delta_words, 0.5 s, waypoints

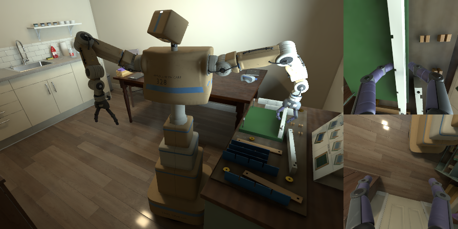R -431 565 950, 0 100 0, 95 0 -30, 126, tips 0 -74 146, 0 74 147. L 671 642 992, -12 99 8, 83 15 -53, 32, tips 0 25 146, 0 -24 146. Base. Camera 713, -3 49 87, 100 6 0

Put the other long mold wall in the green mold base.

R right 0 L up 15 open 4t500502500i500498501 B500500500
